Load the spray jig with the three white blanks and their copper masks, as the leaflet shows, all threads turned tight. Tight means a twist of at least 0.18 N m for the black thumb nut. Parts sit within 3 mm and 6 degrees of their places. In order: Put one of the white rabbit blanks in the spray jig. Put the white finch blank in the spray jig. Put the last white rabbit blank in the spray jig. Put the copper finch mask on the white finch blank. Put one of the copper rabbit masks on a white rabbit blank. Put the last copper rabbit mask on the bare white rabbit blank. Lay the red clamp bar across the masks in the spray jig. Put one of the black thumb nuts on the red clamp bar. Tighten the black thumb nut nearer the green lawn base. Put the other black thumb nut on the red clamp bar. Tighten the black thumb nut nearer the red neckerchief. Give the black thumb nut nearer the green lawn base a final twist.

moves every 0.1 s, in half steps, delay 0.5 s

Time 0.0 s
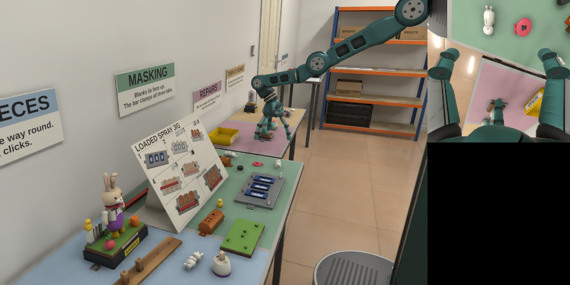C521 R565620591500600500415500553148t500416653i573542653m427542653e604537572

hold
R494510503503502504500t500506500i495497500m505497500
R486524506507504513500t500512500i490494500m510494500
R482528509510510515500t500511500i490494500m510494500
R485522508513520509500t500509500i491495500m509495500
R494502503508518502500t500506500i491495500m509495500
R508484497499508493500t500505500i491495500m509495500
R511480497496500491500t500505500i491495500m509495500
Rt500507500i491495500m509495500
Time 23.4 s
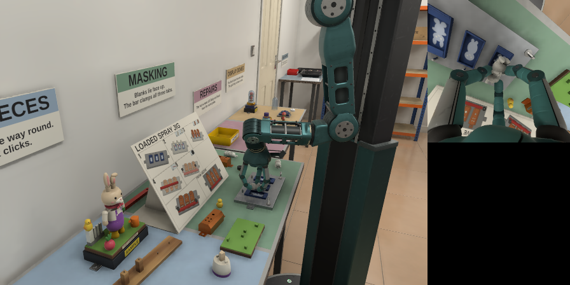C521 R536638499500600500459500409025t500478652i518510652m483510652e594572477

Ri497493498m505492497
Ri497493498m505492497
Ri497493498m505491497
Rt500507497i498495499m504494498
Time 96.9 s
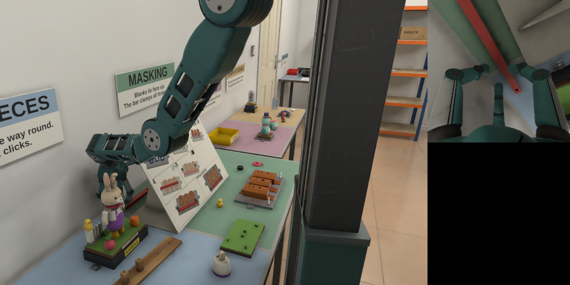C521 R418642480504600508508508401040t500471652i524514652m475514652e468561425

Rt500502500i499499500m502499500
Rt500505500i497498500m504498500
hold
Rt500505500i497498500m504498500
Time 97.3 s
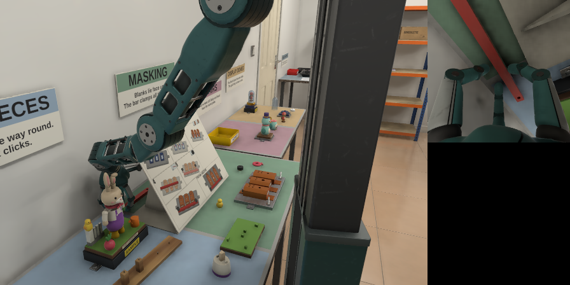C521 R418646480504600508508508401040t500471652i524514652m476514652e466559426

Rt500504500i496498500m504498500
Rt500504500m504498500
Rt500504500i496498500m504498500
Rt500504500i499499500m504498500
Rt500502500i501500500m504497500
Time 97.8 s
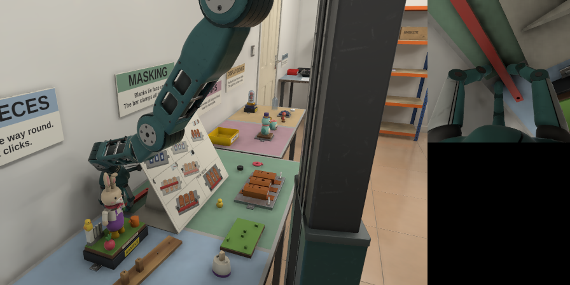C521 R418646480504600508508508401032t500477652i522513652m479512652e466559426

Rt500499500m505497500
Rm505497500
Rm506497500
Rm506497499
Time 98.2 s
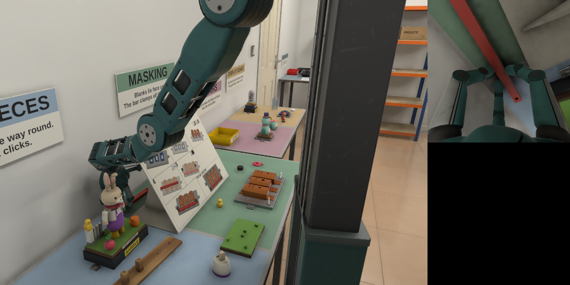C521 R418646480504600508508508401024t500481652i520511653m483510653e466559426

Rm504498499
Rt500508496i489494495m511494493
Rt500516492i479488489m520489486
Rt500520489i472484483m526485480
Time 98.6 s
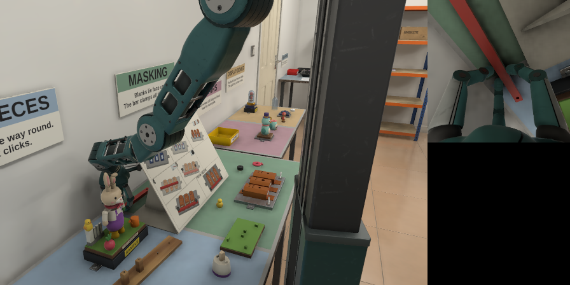C521 R418646480504600508508508401023t500480653i522512653m487508654e466559426

Rt500514493
Rt500508496m522487483
hold
hold
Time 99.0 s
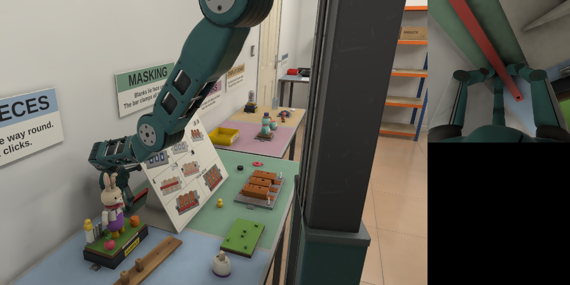C521 R418646480504600508508508401014t500488649i521512652m491505652e466559426

hold
hold
hold
R498482499
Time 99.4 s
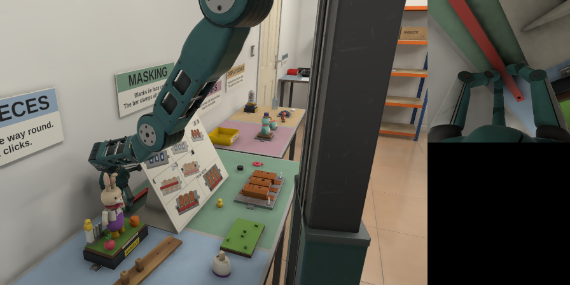C521 R418646480504600508508508401009t500494646i521512652m493504651e466559426

R498460499
R498434495
R497412492500496500500
R504400488505480496500
R511398492510466494500
R517404520510466503500
R519412558508476515500
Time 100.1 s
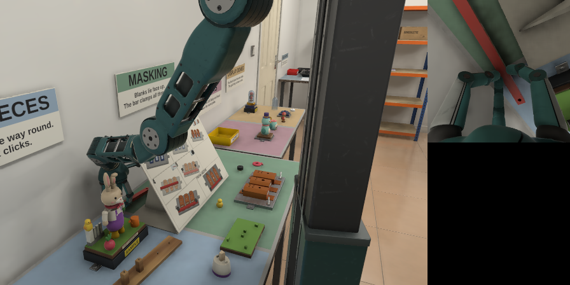C521 R418638480504600508508508401009t500494647i521512652m493504650e470562423

R522420584504492527500
R520430594499508531500
R522430595498518533500
R523428589498520533500
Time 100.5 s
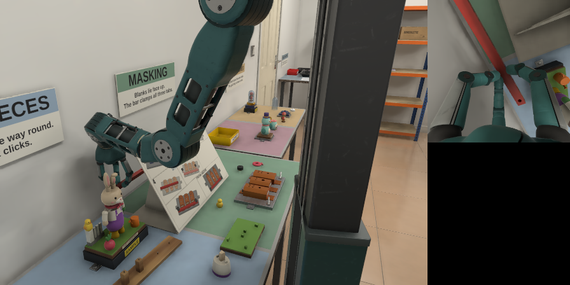C521 R420617480502599514526513404009t500494647i521512652m493504650e478567418

R528422580502522530500
R530414572505522525500
R532408560507524517500
R535402550508528511500
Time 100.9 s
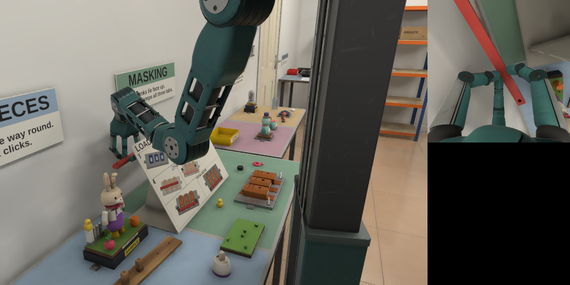C521 R424602499482597515521519404009t500494647i521512652m493504650e481566426

R538402545507538504500
R543402543505546496500
R546406545503552490500
R550410547503556490500
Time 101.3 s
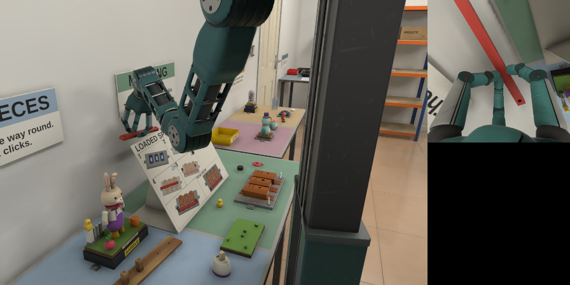C521 R430584514466592522501523403009t500494647i521512652m493504650e483563435

R549420544504554493500
R544430537507548495500
R533446527508534497500
R522462518507522499500
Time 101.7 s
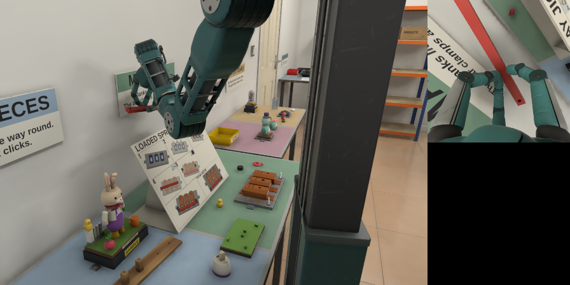C521 R439563524476591534471527408009t500494647i521512652m493504650e477555444

R511480508505512498500
R504492502
hold
hold
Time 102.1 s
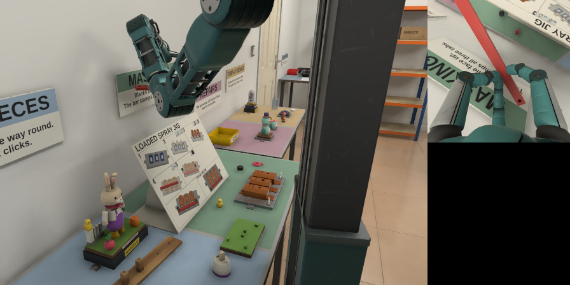C521 R449548533492590544443532424009t500494647i521512652m493504650e471545452

R500500500
B497500504
B492500511
B487500521
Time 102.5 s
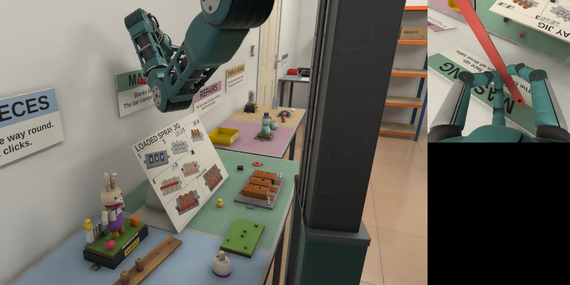C521 R450546534495589546439534428009t500494647i521512652m493504650e470544453

B481500529
R502496496 B475499536
B470499543
R502498496 B466498550
B462498557
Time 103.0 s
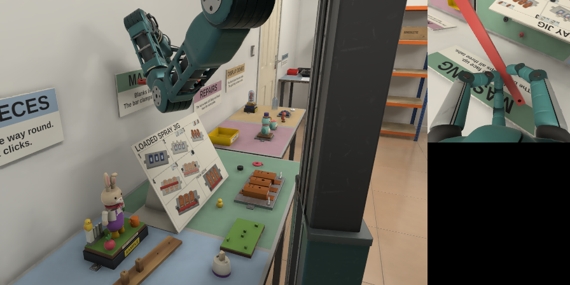C521 R449546532494589546441534427009t500494647i521512652m493504650e471544451

B458498563
B454497567
B451497573
R503498499 B449496577
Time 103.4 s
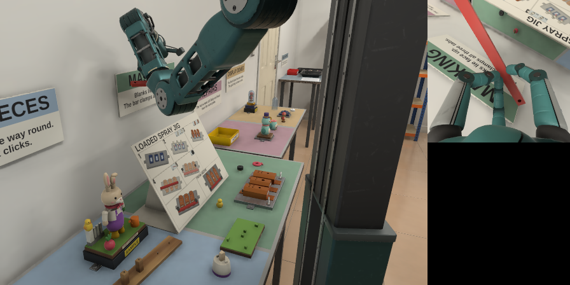C521 R445546521489589545450534421009t500494647i521512652m493504650e477544442

B447496580
B446496581
R499500502498500499500 B444496582
B443495585
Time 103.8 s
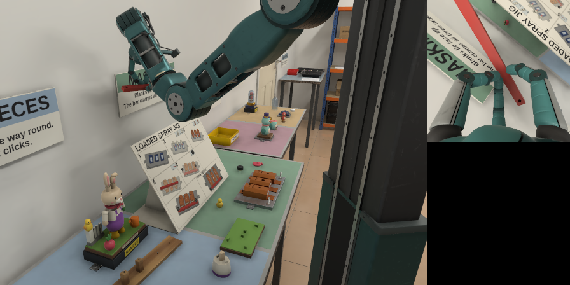C521 R440546501480589542466534412009t500494647i521512652m493504650e488544430

B444495584
R502498501 B446495581
B447496578
B449496575
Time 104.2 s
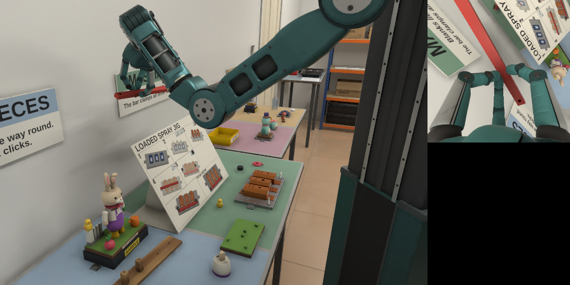C521 R441546476471589536488534407009t500494647i521512652m493504650e504544419

B450496573
R499500502 B454496569
B457497562
R499500502 B461497556
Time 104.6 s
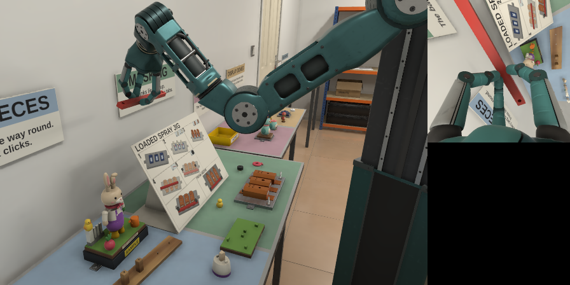C521 R447546451463589527512533406009t500494646i521512652m493504650e522544411

B466497550
B471498543
B476498533
R498500499 B481498526
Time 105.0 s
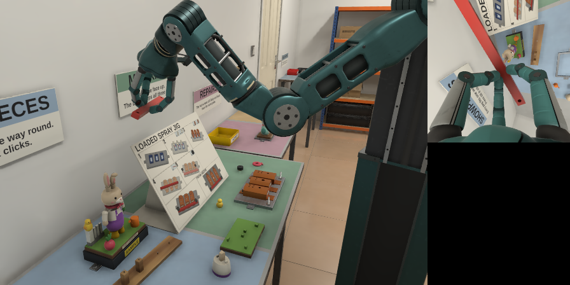C521 R458546432458589518532533411009t500494646i521512652m493504650e539544409

B486499520
B491499511
R497500501
B494499501
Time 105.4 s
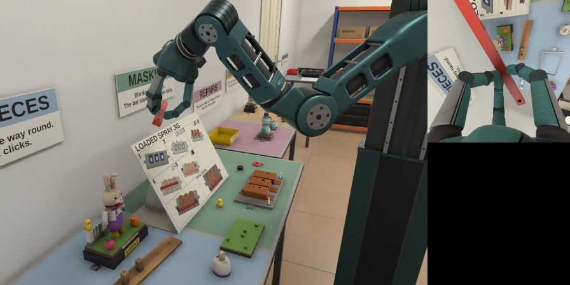C521 R467546421456589512544533417009t500494646i521512652m493504650e550544410

B484499501
B471499499
R509494509499500502500 B461499492
B452500489
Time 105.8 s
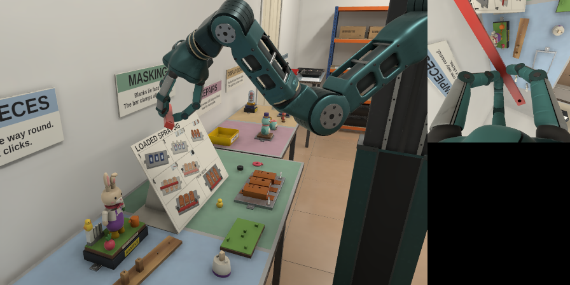C521 R471546418455589509549533419009t500494646i521512652m493504650e554544411

B444500488
B437501488
B434501488
B433502488
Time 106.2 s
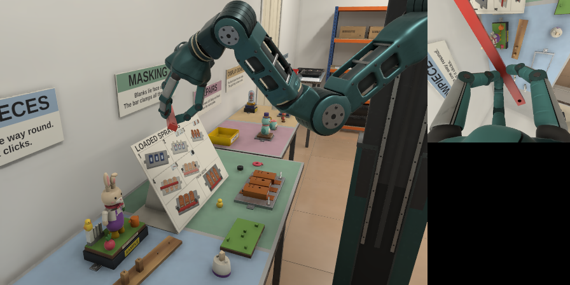C521 R474546421456589510550533420009t500494647i521512652m493504650e559544419

B433502490
B434502492
B439502494
B445502495
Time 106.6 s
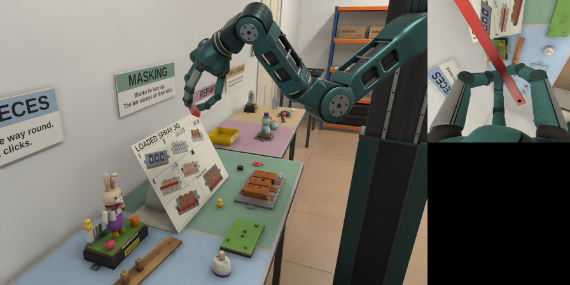C521 R486546447455589509549533419009t500494646i521512652m493504650e570544443

B452502497
B461502499
B472502500
B484501502
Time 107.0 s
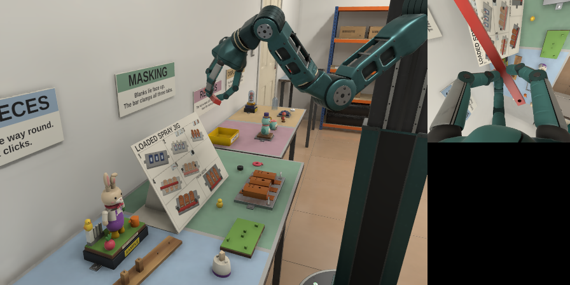C521 R499546475455589510547533418009t500494646i521512652m493504650e583544469

hold
hold
hold
hold
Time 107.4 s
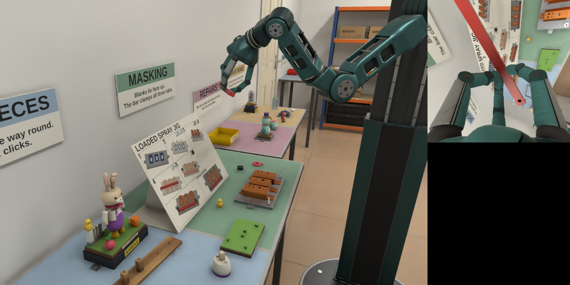C521 R508546495455589511546533417009t500494646i521512652m493504650e591544485

hold
hold
hold
hold
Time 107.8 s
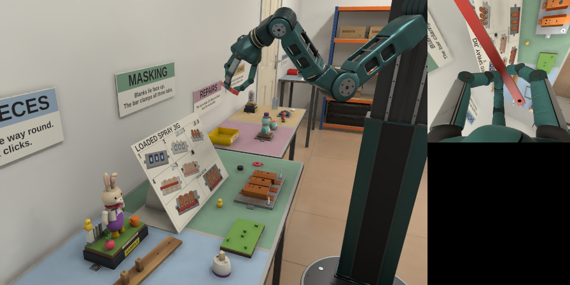C521 R509546495455589511546533418009t500494646i521512652m493504650e592544486

hold
R501514503488510498500 B500500500
R504530509474524498500
R507550517462538496500
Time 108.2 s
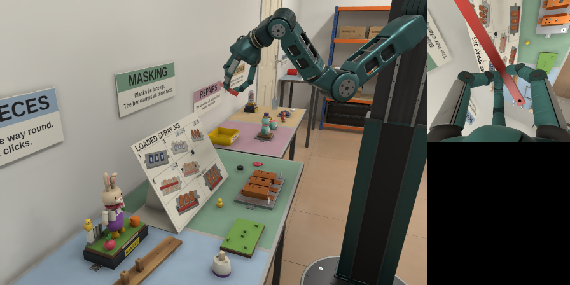C521 R510546496455589511546533418009t500494646i521512652m493504650e592544486

R508568520451550495500
R507584522446560494500
R507596522445568493500
R508604524447572493500
